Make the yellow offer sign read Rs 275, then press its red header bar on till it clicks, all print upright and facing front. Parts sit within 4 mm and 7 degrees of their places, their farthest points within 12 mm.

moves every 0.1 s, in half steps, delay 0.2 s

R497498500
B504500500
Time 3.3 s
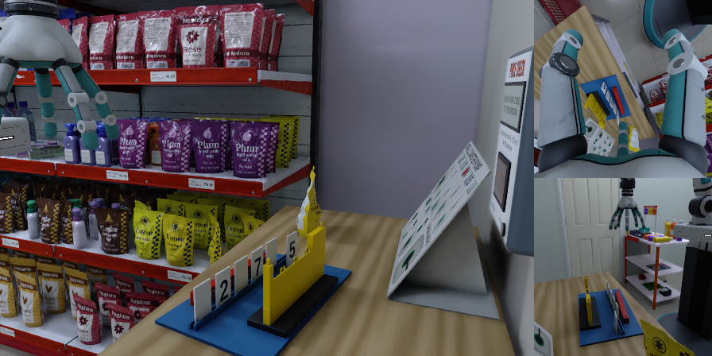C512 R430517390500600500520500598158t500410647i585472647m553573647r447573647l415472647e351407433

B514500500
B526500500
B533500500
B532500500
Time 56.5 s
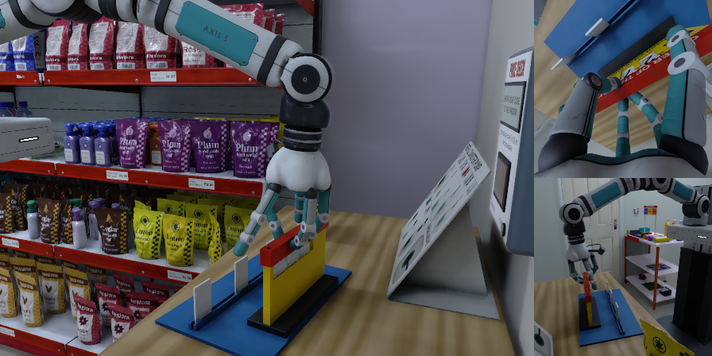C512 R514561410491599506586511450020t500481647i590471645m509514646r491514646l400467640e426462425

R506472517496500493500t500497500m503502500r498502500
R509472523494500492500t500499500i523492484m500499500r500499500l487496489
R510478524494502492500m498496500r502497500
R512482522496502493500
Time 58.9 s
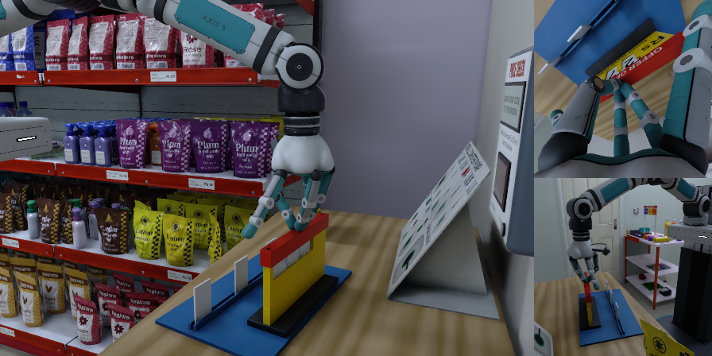C512 R520557416502600500586498449004t500484648i609465632m507495646r496497646l391465633e425457430

Ri494502504m483491489r514489489l504501503
R492552506t500523485i494502504r514490489
R492546506t500522486i495501503m484492490r514491490l502501501
R490534504i493502504
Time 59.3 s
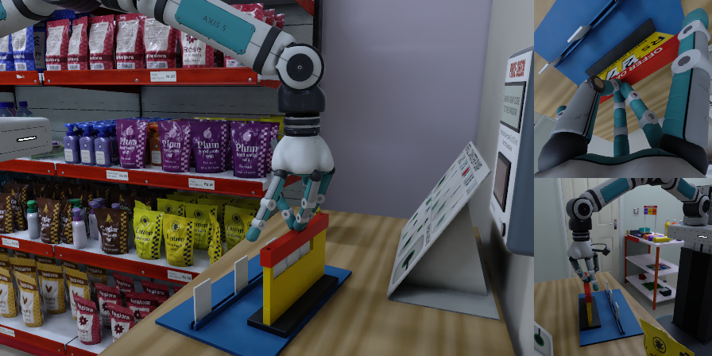C512 R519557417502600500586498449004t500484647i602467638m506494646r496495646l399467639e425458430

R490518504t500521487m486492491r513492491l498500499
R490504504t500515491i501500500m491498495r507497495l496499497
R493490504t500502497i511496492m500511500r497509500l489496492
R494486503t500493500i513496491m507517501r492517500l485495488
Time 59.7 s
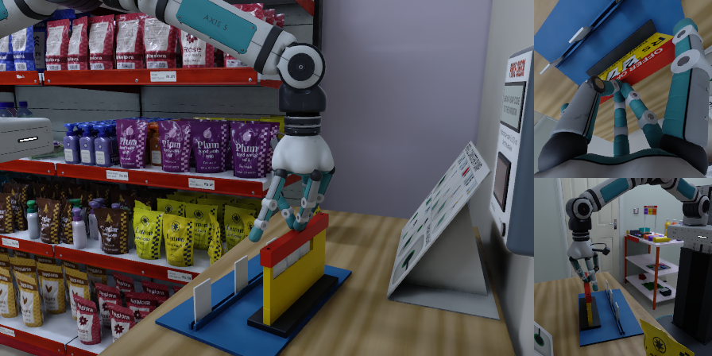C512 R519557417501600500586499449002t500486647i596469642m506495646r496497646l403469642e425457430

R494484500t500491501i510497492m508518500r492516501
R496488499i508497493m506514501r495513502
R497492497m502509500r497508500
hold
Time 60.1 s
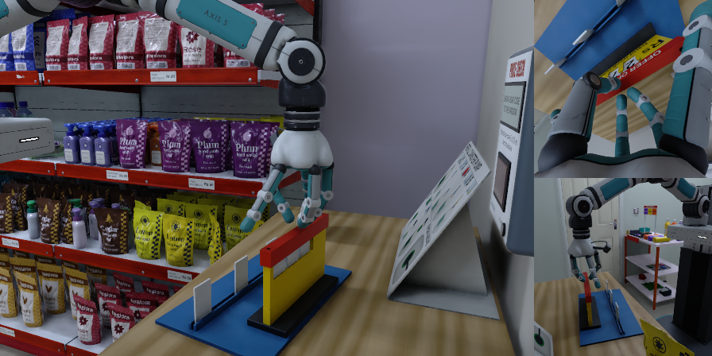C512 R519555418500600500586500449019t500480646i609465633m512511646r489512647l390464632e424455431

Ri504499496
R497502500
R497506500
R497514500
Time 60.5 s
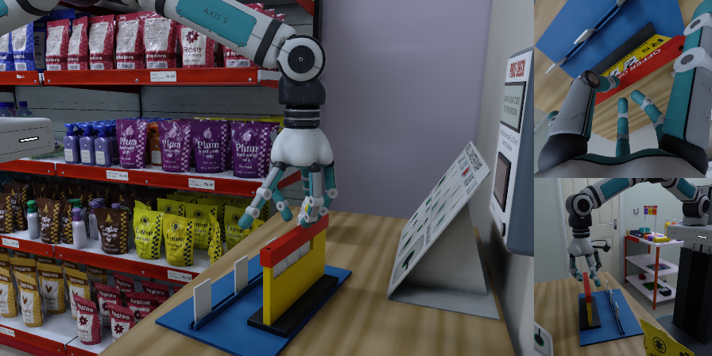C512 R519554417500600500586500449027t500478647i611464631m513517646r487517646l388464630e424455431

R497522497
R497522497
R499520499t500502500i502499498m499499500r501499500
R497514500t500505500m497497500r503497500
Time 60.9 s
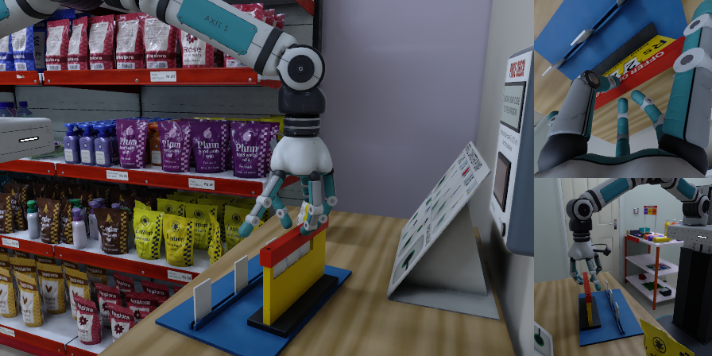C512 R518558417500600500586500449027t500478647i611464631m513517646r487517646l388464630e425456431

R497508500t500505500
Rt500505500m497496500r503496500
Rt500500499m501500500r503496500
R497500497t500507496i501500499m497495497r503495497l501500500
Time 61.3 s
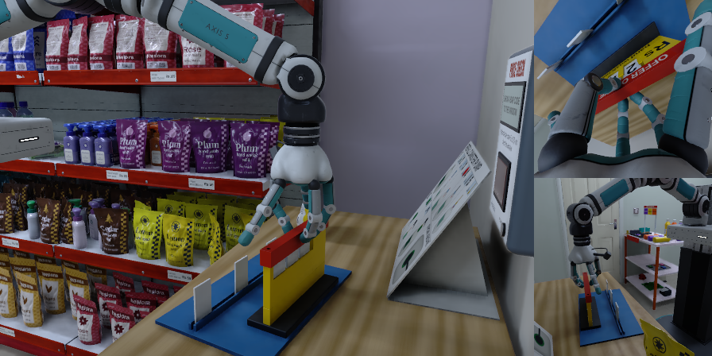C512 R519561418500600500586500449021t500482647i611464631m510515647r489515647l388464630e425458430

Rt500514492i498501502m493490493r507490493l503501503
R499498499t500520488i495502505m490486490r509487490l506502505
R499496499i493502506m491487491l506502505
R499494499i493502506l506502505
Rt500518489i494502504l506502505
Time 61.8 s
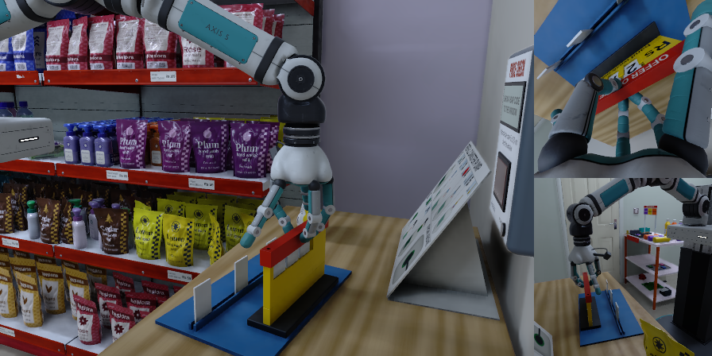C512 R519561417500600500586500449017t500483646i609465633m509514645r491514646l392465634e426458430

Ri496502503m493487492r507487491
Ri496501503
Ri495502503
Ri497501502
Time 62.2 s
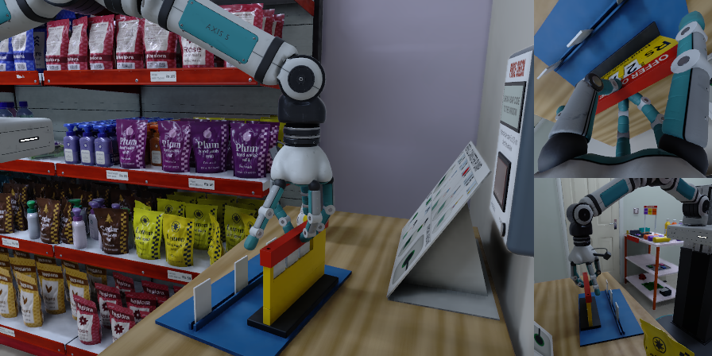C512 R519561417500600500586501449017t500483646i601467639m509514645r491514646l399467639e425458430

Rt500514492i500500499m495490494r505490494
R499496499t500505498i503499498m498497498r502496498
R499498499t500499500m500501500r500501500
Ri500500501
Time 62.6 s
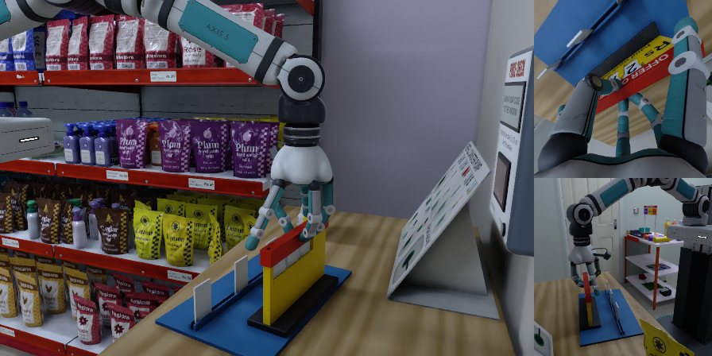C512 R519561417500600500586500449017t500483646i597468641m509514645r491514646l400467640e425458430

R496496499i501500500m501501500r500501500
R496490499t500500499r499501500
R496482499t500498499m502502499r498502499
R492470503t500493499i504499497m505505500r495505500l496499497
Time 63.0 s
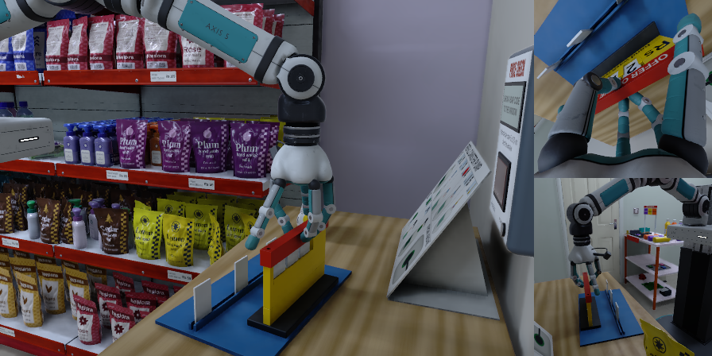C512 R519561417500600500586500449021t500481647i600468640m510515646r491515646l400467640e425458430

R485460507t500490500i505498496m507508501r493508501l493498495
R472452514t500488501m508510501r492510501
R458450520t500489501i509497492m508510501r492510501l494498495
R448450527t500491500m506508500r494508500
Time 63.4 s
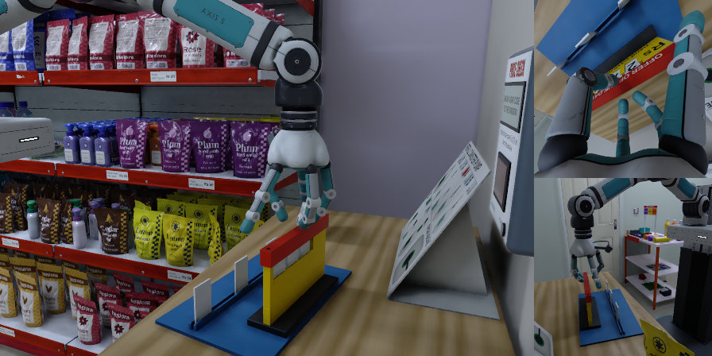C512 R517554419500600500586500449037t500473646i603467638m515521646r485521646l395466637e423453431

R442456530499500501500t500495500r496505500
R449466529i506498495l496499497
R462474522i506498495
R476484510i506498494l496499496
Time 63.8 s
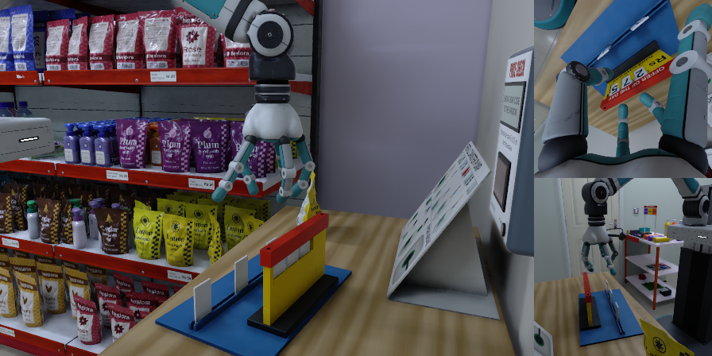C512 R506544425500600500586500449058t500462646i607465635m522530646r479530647l392465634e415439434

R487492504i503499497l497499497
R494496500
hold
hold
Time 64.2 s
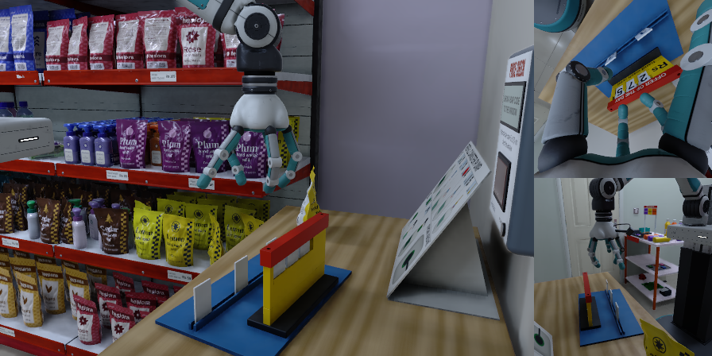C512 R501541428500600500586500449059t500462647i612464630m522530646r478531647l388464630e410433436

hold
hold
hold
hold
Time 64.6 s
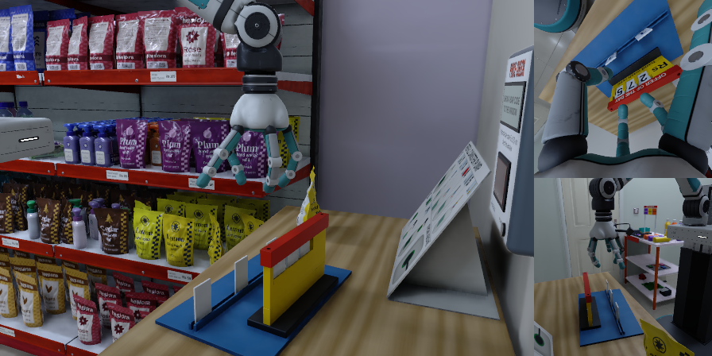C512 R502541428500600500586500449059t500462647i613463629m522530646r478531647l388464630e410433436

hold
hold
hold
hold
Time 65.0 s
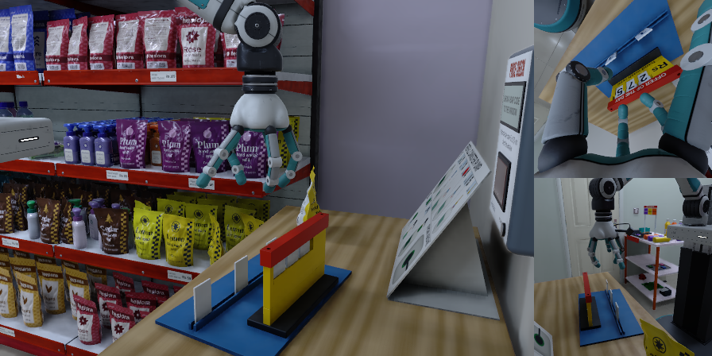C512 R502541428500600500586500449059t500462647i613463629m522530646r478531647l388464630e410433436

done
